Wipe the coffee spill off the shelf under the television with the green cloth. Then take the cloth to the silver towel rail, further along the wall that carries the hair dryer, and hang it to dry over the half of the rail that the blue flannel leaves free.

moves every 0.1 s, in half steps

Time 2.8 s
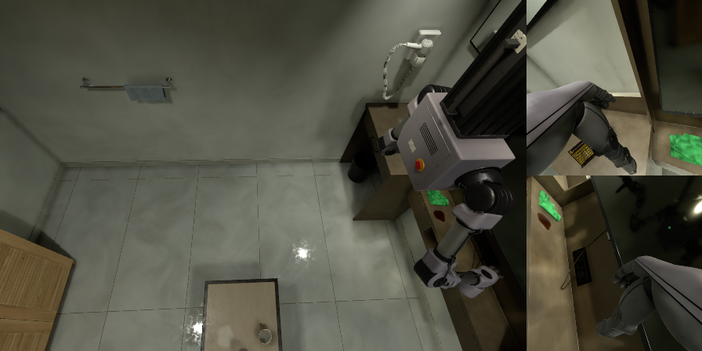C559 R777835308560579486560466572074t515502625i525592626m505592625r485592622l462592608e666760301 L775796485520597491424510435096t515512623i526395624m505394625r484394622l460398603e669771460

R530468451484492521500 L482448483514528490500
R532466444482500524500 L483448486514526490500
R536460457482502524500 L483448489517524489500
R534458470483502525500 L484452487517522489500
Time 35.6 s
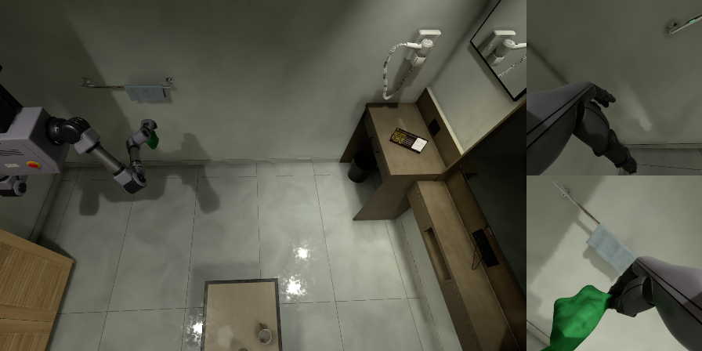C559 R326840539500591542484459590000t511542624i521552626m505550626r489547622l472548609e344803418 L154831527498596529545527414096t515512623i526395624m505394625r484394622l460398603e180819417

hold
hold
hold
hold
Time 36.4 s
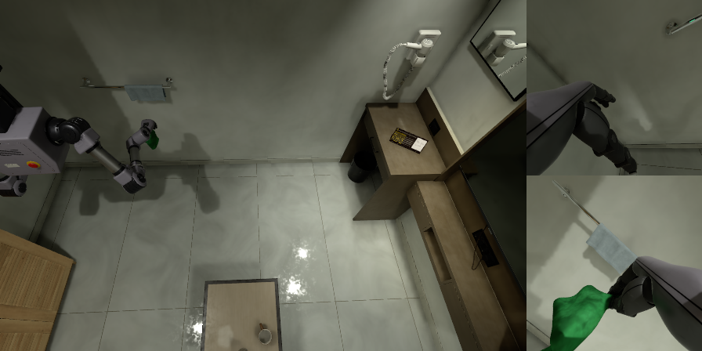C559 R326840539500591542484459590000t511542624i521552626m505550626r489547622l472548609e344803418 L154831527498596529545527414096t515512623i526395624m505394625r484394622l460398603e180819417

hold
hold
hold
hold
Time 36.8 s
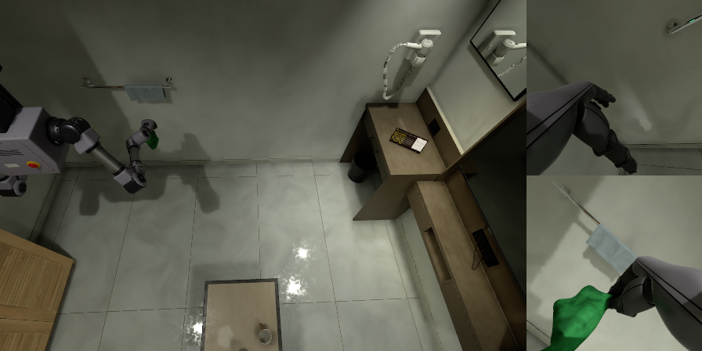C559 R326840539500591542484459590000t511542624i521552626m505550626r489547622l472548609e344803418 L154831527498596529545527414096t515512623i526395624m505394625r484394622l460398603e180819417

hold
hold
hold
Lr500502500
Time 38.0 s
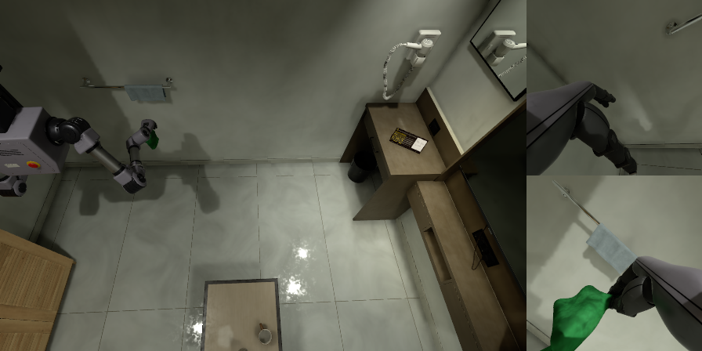C559 R326840539500591542484459590000t511542624i521552626m505550626r489547622l472548609e344803418 L154831527498596529545527414096t515512623i526395624m505394625r489460567l473463562e180819417

R503482514502502494500 L508490510499506494500t500499500i500501500m500501500
R504464527503504485500 L514480522501510488500t500489503i500505502m500505501r500500498
R504444544506506477500 L522466536499516483500t500497501i500502501m500502500r500500499
R507428555507508471500 L528458545500520478500m500502499
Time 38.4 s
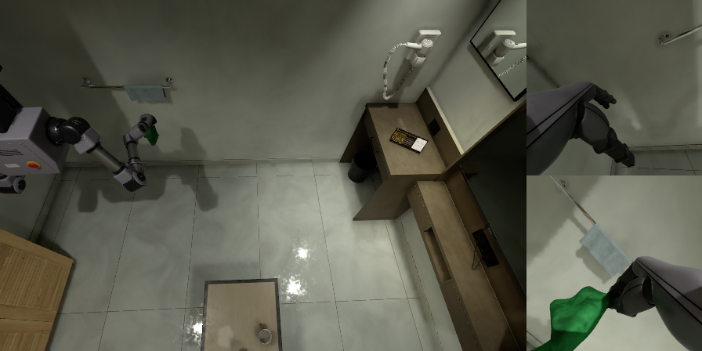C559 R327832545512589544482458589000t512542624i521552626m505550626r489547622l472548609e342806422 L158826532509596528540523411093t515506625i526398626m505398626r489460565l473463559e176820422

R510420562507510468500 L532452553499524476500m500501500r500500501
R510416564508512467500 L534452554501526474500
R510416564509512465500 L534450554499526473500
R510416564509510465500 L534450554499526473500t500501500
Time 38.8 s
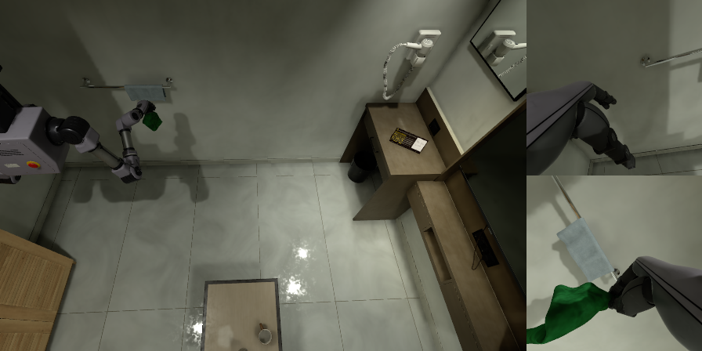C559 R330815558536581547479458588000t511542624i521552626m505550626r489547622l472548609e330815438 L166816542530592524527516405094t515508624i525399626m505399626r489460566l473463559e165819436

R511418563508510467500 L534452554501524474500
R512416565509510465500 L536452555501524474500
R510420562508510467500 L536452555499524473500
R508428556507510468500 L534452557499526473500
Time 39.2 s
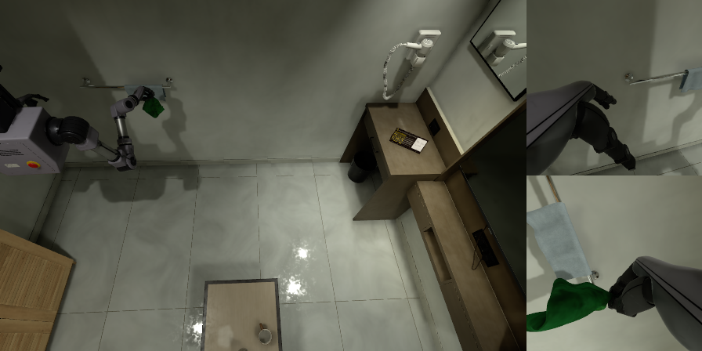C559 R333798571556568548476458588000t511542624i521552626m505550626r489547622l472548609e316819458 L174806553550585517513512402095t515508624i525399626m505399626r489460566l473463559e157815451

R507446543506508477500 L536454555500524471500
R506450531504506483500 L536452555500524471500
R503418514 L536452555501524474500
R501418506502500497500 L536454558501524474500
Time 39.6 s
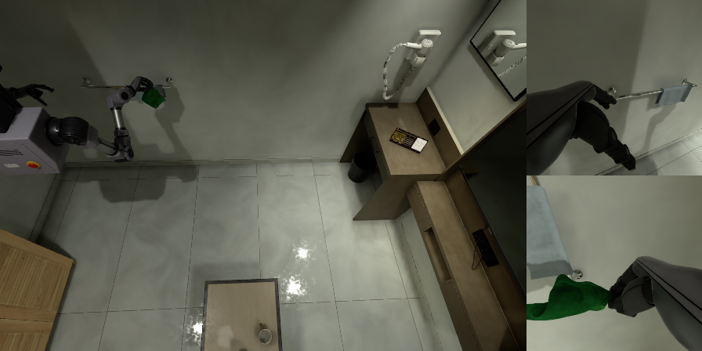C559 R334783576564560547475459587000t511542624i521552626m505550626r489547622l472548609e310816472 L181796564567574506497511401095t515508624i525399626m505399626r489460566l473463559e155809466

R502552504503500499500 L538454559501524474500
R501678498 L538454554499524473500
R497610491 L536456550499524473500
R498458496 L536454555501524474500
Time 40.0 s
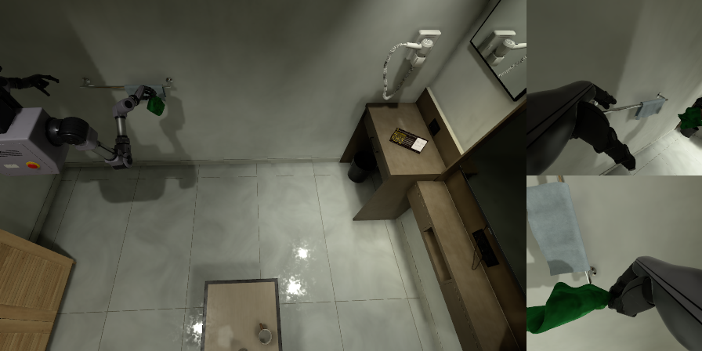C559 R334799576565560547475458587000t511542624i521552626m505550626r489547622l472548609e310819462 L190787574580560493482512402095t515508624i525399626m505399626r489460566l473463559e158802482

R502410508 L537452560502522475500
R502464501 L533460551500520478500
L522474532499514483500
L516480523501510488500
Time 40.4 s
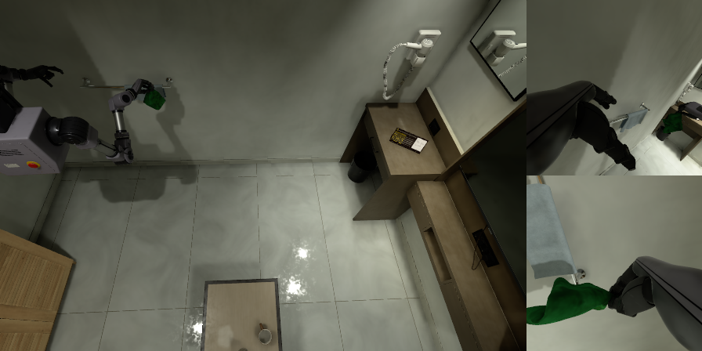C559 R335791576564560547475458587000t511542624i521552626m505550626r489547622l472548609e310817468 L196778583586548482471516406095t515508624i525399626m505399626r489460566l473463559e162793495

L509488516
hold
L500502500498500499500
hold
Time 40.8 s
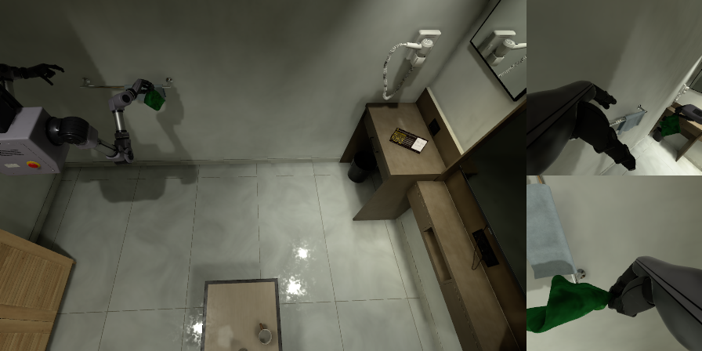C559 R335791576564560547475458587000t511542624i521552626m505550626r489547622l472548609e310817468 L197777584586547480470516406095t515508624i525399626m505399626r489460566l473463559e162791497

L500500500500500500500
hold
hold
hold
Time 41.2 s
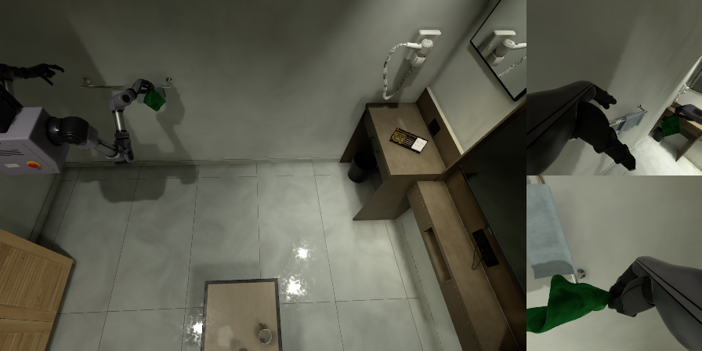C559 R335791576564560547475458587000t511542624i521552626m505550626r489547622l472548609e310817468 L197777584586547481470516406095t515508624i525399626m505399626r489460566l473463559e162791497

hold
hold
hold
hold
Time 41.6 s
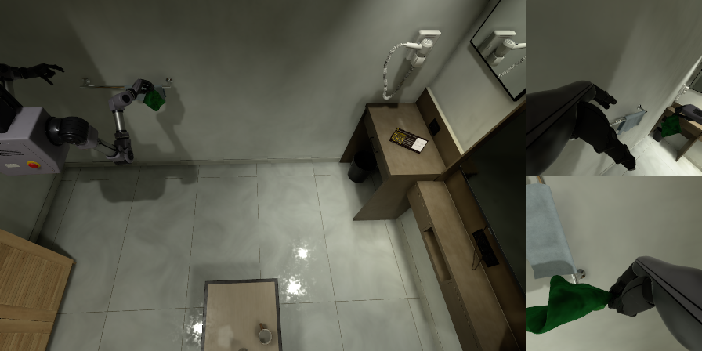C559 R335791577564560547475458587000t511542624i521552626m505550626r489547622l472548609e310817468 L197777584586547481470516406095t515508624i525399626m505399626r489460566l473463559e162791497

hold
hold
hold
hold
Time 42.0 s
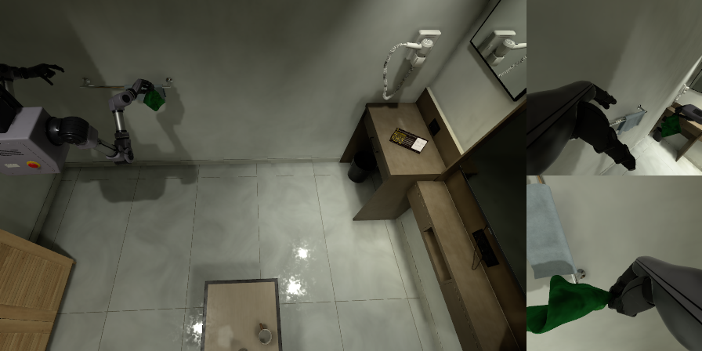C559 R335791577564560547475458587000t511542624i521552626m505550626r489547622l472548609e310817468 L197777584586547481470516406095t515508624i525399626m505399626r489460566l473463559e162791497

hold
hold
hold
hold
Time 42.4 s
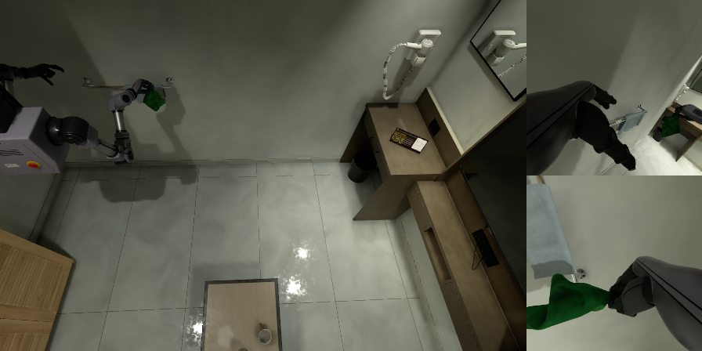C559 R335791577564560547475458587000t511542624i521552626m505550626r489547622l472548609e310817468 L197777584586547481470516406095t515508624i525399626m505399626r489460566l473463559e162791497

hold
hold
hold
hold
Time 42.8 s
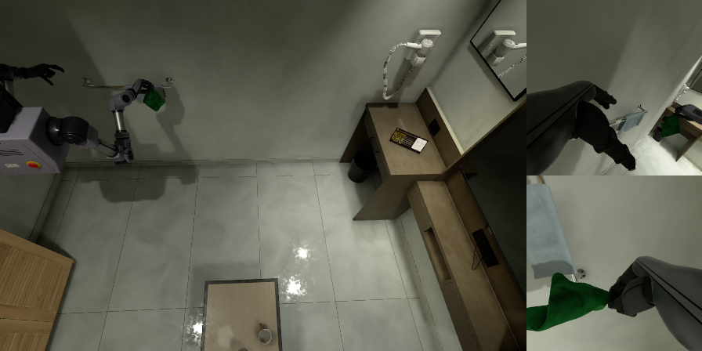C559 R335791577564560547475458587000t511542624i521552626m505550626r489547622l472548609e310817468 L197777584586547481470516406095t515508624i525399626m505399626r489460566l473463559e162791497

hold
hold
hold
hold
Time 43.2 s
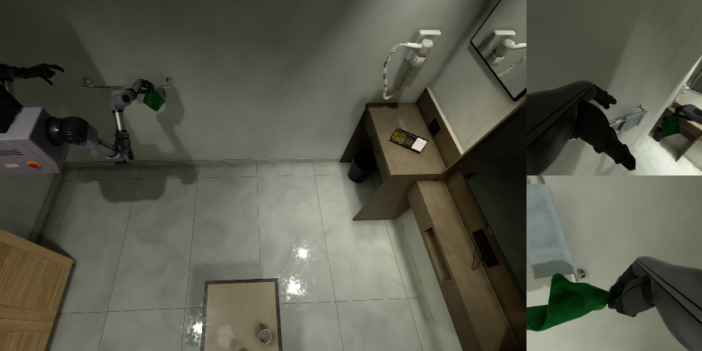C559 R335791577564560547475458587000t511542624i521552626m505550626r489547622l472548609e310817468 L197777584586547481470516406095t515508624i525399626m505399626r489460566l473463559e162791497

hold
hold
hold
hold
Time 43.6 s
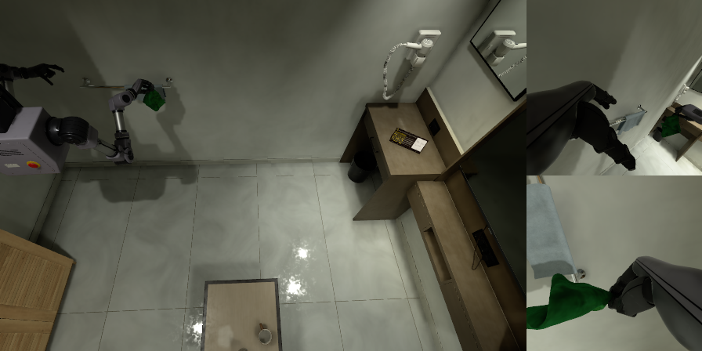C559 R335791577564560547475458587000t511542624i521552626m505550626r489547622l472548609e310817468 L197777584586547481470516406095t515508624i525399626m505399626r489460566l473463559e162791497

hold
hold
hold
hold
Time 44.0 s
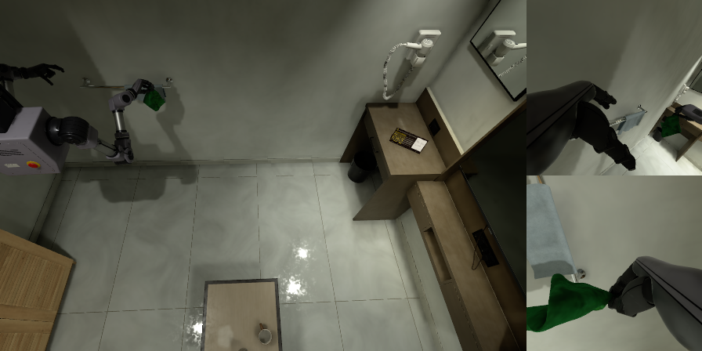C559 R335791577564560547475458587000t511542624i521552626m505550626r489547622l472548609e310817468 L197777584586547481470516406095t515508624i525399626m505399626r489460566l473463559e162791497

hold
hold
hold
R480422501
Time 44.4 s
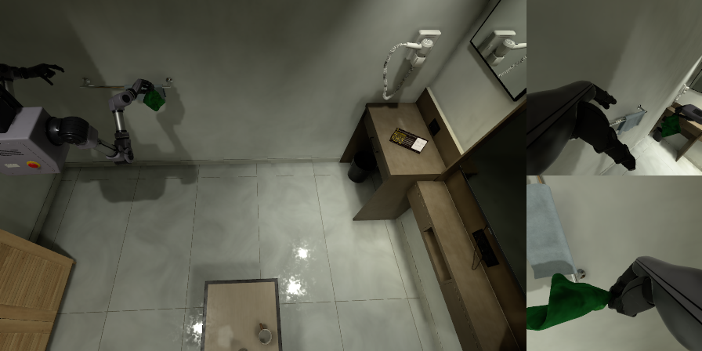C559 R335790576565560547475459588000t511542624i521552626m505550626r489547622l472548609e310817468 L197777584586547481470516406095t515508624i525399626m505399626r489460566l473463559e162791497

R468376501
R499488504
R548664503
R546652492
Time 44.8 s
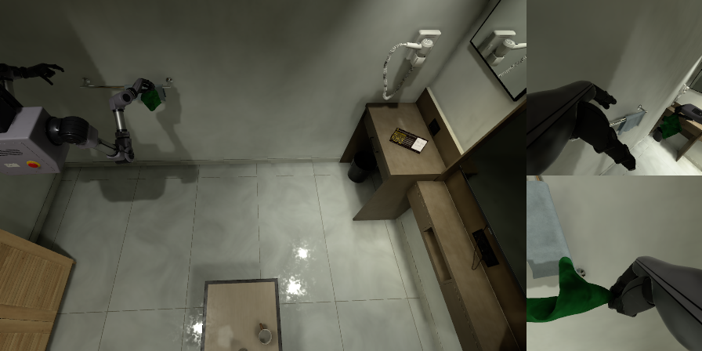C559 R337797577565561546475460588000t511542624i521552626m505550626r489547622l472548609e311817469 L197778584586547481470516406095t515508624i525399626m505399626r489460566l473463559e162791497

R487458494
R446318505
R481442504
R542644499
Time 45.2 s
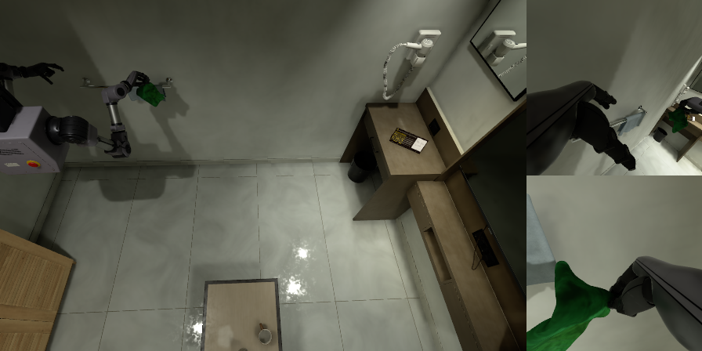C559 R333784578564560548475458587000t511542624i521552626m505550626r489547622l472548609e305815477 L196777585586547481470517406095t515508624i525399626m505399626r489460566l473463559e162791497

R552680491
R503530495
R472432506
R479444503
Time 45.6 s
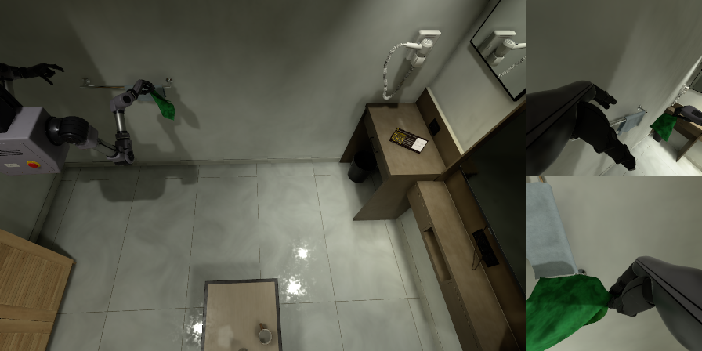C559 R334791577564560548475458587000t511542624i521552626m505550627r489547622l472548609e311818467 L196777585586547481470517406095t515508624i525399626m505399626r489460566l473463559e162791497

hold
hold
hold
hold
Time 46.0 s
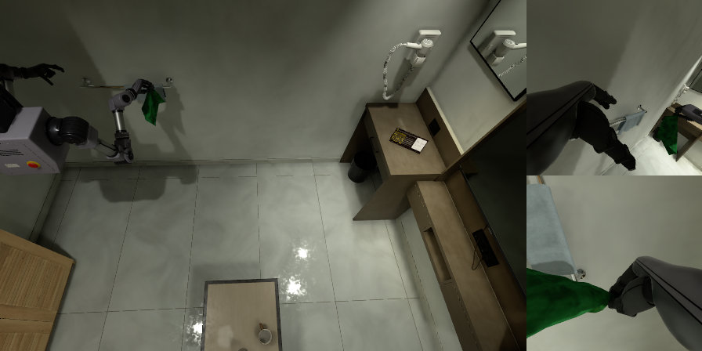C559 R335791577564560547475458587000t511542624i521552626m505550627r489547622l472548609e310817468 L197777584586547481470516406095t515508624i525399626m505399626r489460566l473463559e162791497

R500500500
hold
hold
hold
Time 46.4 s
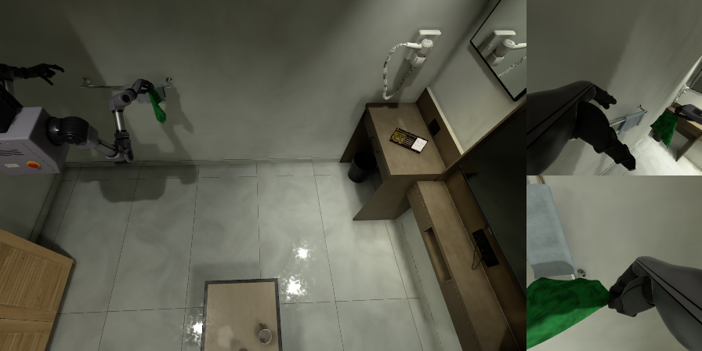C559 R335791577564560547475458587000t511542624i521552626m505550627r489547622l472548609e310817468 L197777584586547481470516406095t515508624i525399626m505399626r489460566l473463559e162791497

hold
hold
hold
hold
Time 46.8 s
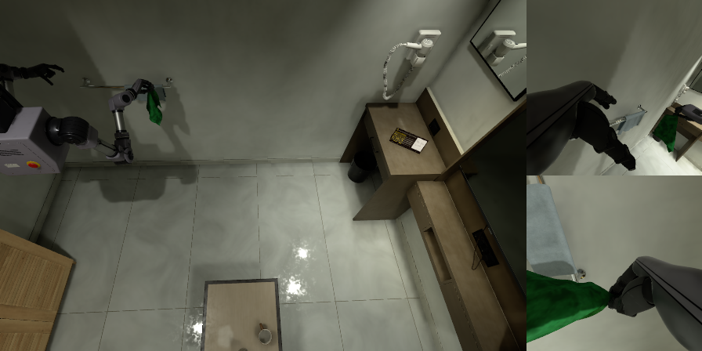C559 R335791577564560547475458587000t511542624i521552626m505550627r489547622l472548609e310817468 L197777584586547481470516406095t515508624i525399626m505399626r489460566l473463559e162791497

hold
hold
hold
hold
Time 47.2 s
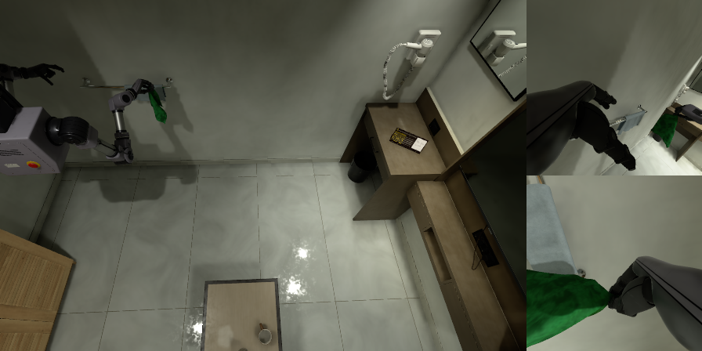C559 R335791577564560547475458587000t511542624i521552626m505550627r489547622l472548609e310817468 L197777584586547481470516406095t515508624i525399626m505399626r489460566l473463559e162791497

hold
R488494499498496506500
R472486498498494513500
R454478501499490523500
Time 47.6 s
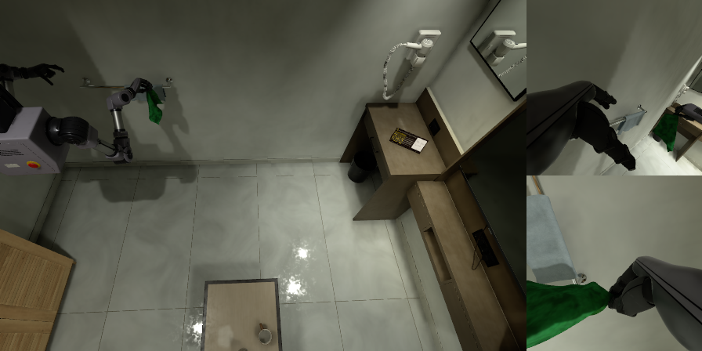C559 R331789576559564549475457587000t511542624i521552626m505550627r489547622l472548609e308817469 L197777584586547481470516406095t515508624i525399626m505399626r489460566l473463559e162791497

R442474500499486531500
R438470500498484532500
R436468498498484535500
R435468500498484535500
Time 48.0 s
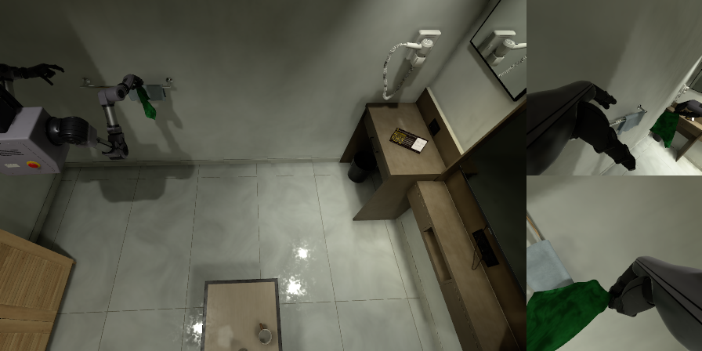C559 R317784577537576553476452584000t511542624i521552626m505550626r489547622l472548609e301816475 L197777584586547481470516406095t515508624i525399626m505399626r489460566l473463559e162791497

R437470501498486535500
R437470501497486534500
R435470500498484535500
R435472500497484537500
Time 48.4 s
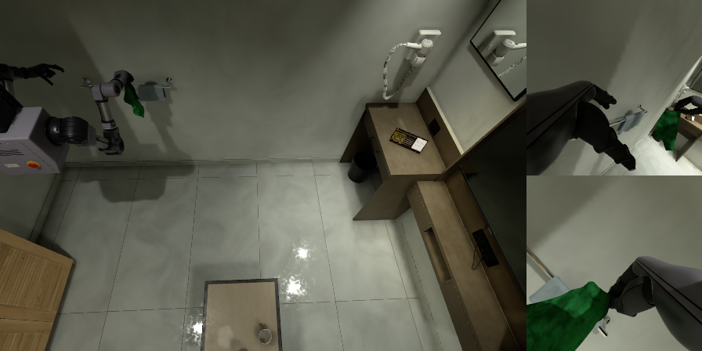C559 R303778577512583555479448583000t511543624i521552626m505550626r489547622l472548609e295813482 L197777584586547481470516406095t515508624i525399626m505399626r489460566l473463559e162791497

R437474501498484535500
R436472503498484535500
R436472503498484535500
R436474503496484536500
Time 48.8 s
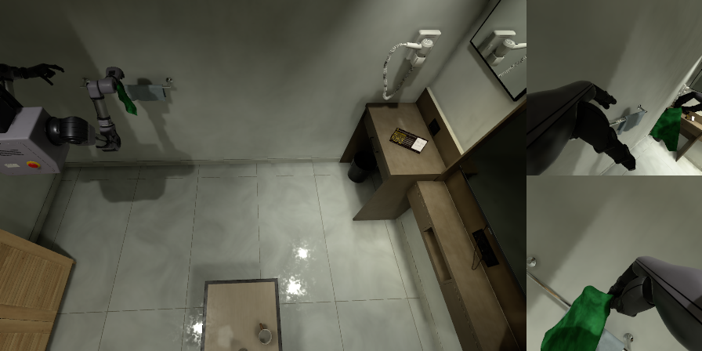C559 R289772577486583554484445582000t511543624i521552626m505550626r489547622l472548609e290811486 L197777584586547481470516406095t515508624i525399626m505399626r489460566l473463559e162791497

R435476505492484533500
R436476506489486531500
R435476507486488532500
R435476507485488533500
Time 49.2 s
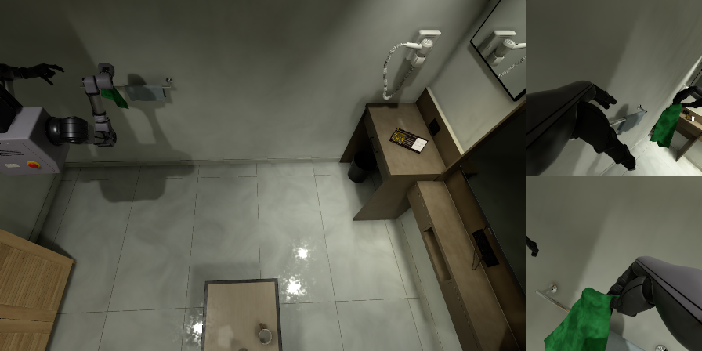C559 R274767578462581544488448585000t511543624i521553626m505550627r489547622l472548609e284807491 L197777584586547481470516406095t515508624i525399626m505399626r489460566l473463559e162791497

R435476507485486533500
R432478508483486532500
R432478508485486531500
R432480508486486532500
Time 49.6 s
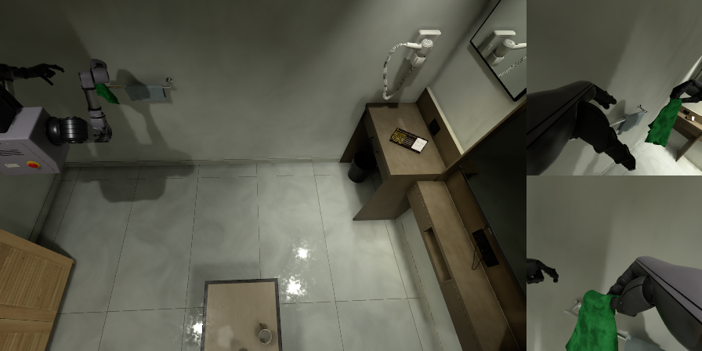C559 R259762579441574531491456589000t511543624i521553626m505550627r489547622l472548609e278802495 L197777584586547481470516406095t515508624i525399626m505399626r489460566l473463559e162791497

R434480509486486532500
R434480509483486532500
R437480508485488531500
R448484506488490526500
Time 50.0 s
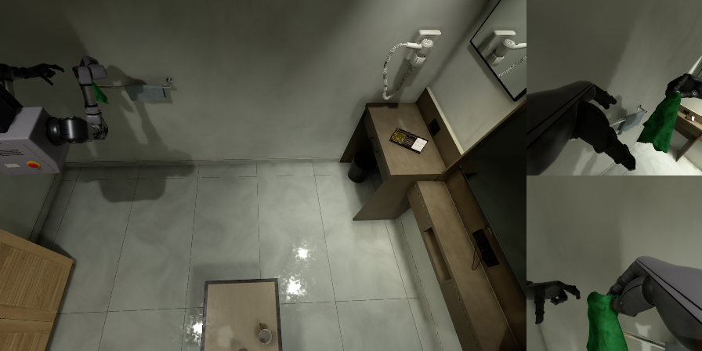C559 R245758581423562517491464593000t511543624i521552626m505550627r489547622l472548609e273799498 L197777584586547481470516406095t515508624i525399626m505399626r489460566l473463559e162791497

R463488504492494519500
R482494502496496509500
hold
hold
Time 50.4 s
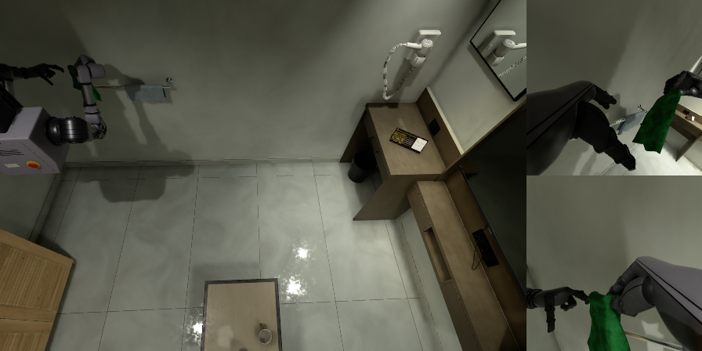C559 R242757581419558513491466594000t511543624i521552626m505550627r489547622l472548609e271798498 L197777584586547481470516406095t515508624i525399626m505399626r489460566l473463559e162791497

R500500500
hold
hold
hold
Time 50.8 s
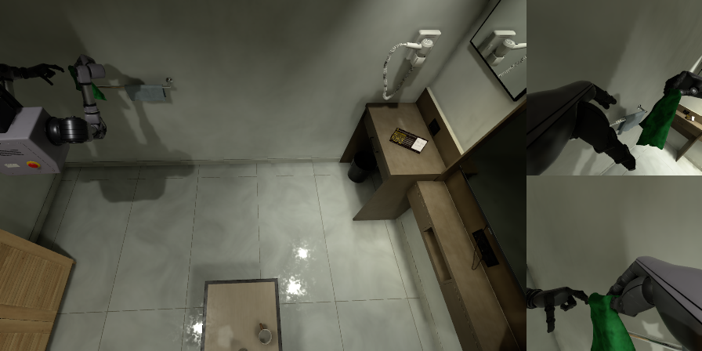C559 R242757581419558513491466593000t511543624i521552626m505550627r489547622l472548609e271798498 L197777584586547481470516406095t515508624i525399626m505399626r489460566l473463559e162791497

hold
hold
hold
hold
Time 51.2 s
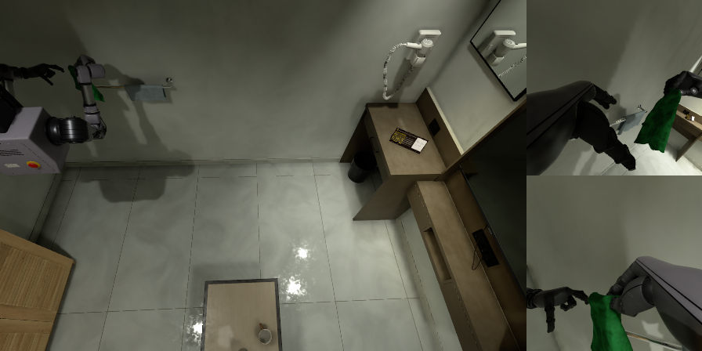C559 R242757581419558513491466593000t511543624i521552626m505550627r489547622l472548609e271798498 L197777584586547481470516406095t515508624i525399626m505399626r489460566l473463559e162791497

hold
hold
hold
hold
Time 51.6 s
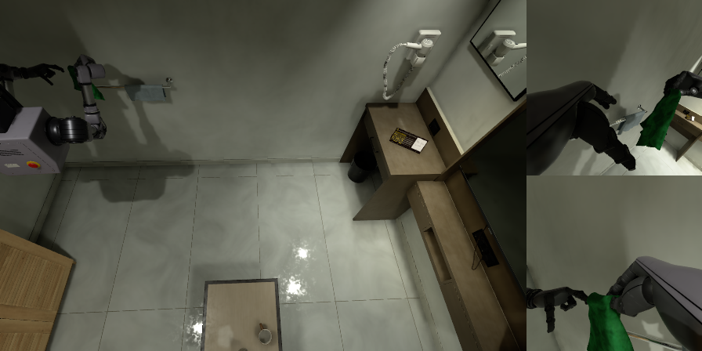C559 R242757581419558513491466593000t511543624i521552626m505550627r489547622l472548609e271798498 L197777584586547481470516406095t515508624i525399626m505399626r489460566l473463559e162791497

hold
hold
hold
hold
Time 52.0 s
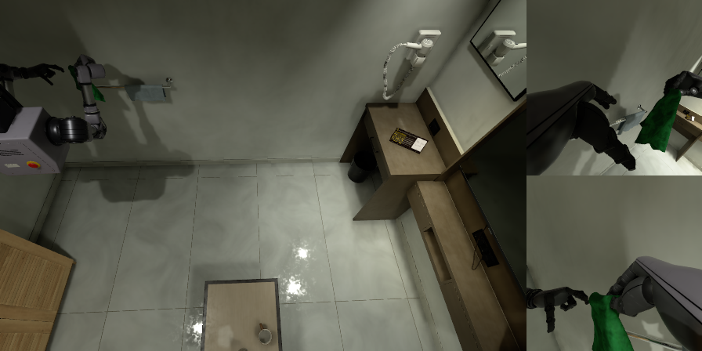C559 R242757581419558513491466593000t511543624i521552626m505550627r489547622l472548609e271798498 L197777584586547481470516406095t515508624i525399626m505399626r489460566l473463559e162791497

hold
hold
hold
hold
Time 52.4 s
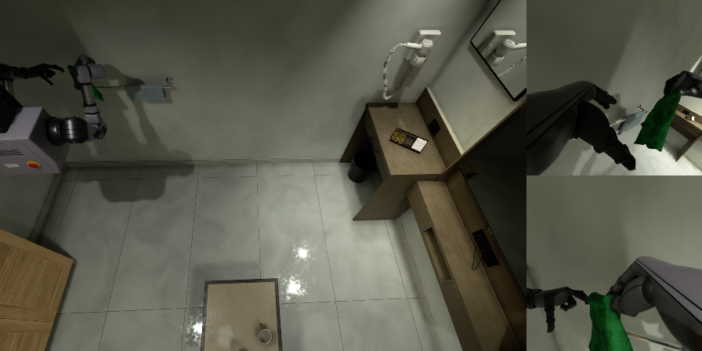C559 R242757581419558513491466593000t511543624i521552626m505550627r489547622l472548609e271798498 L197777584586547481470516406095t515508624i525399626m505399626r489460566l473463559e162791497

hold
hold
hold
hold
